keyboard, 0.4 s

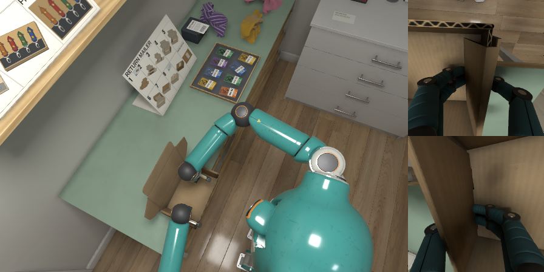R -87 1170 383, 11 95 30, -42 32 -85, 3, tips 0 -18 145, 12 2 140, -12 3 140. L -157 1161 166, -12 99 6, -43 1 -90, 34, tips 0 25 145, 12 -28 146, -12 -26 147. Base. Camera 2032, -5 90 44, 100 5 0

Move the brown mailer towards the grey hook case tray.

R> x3 L> x34 thumb 0 -22 -8 index 0 18 -5 middle 0 17 -5
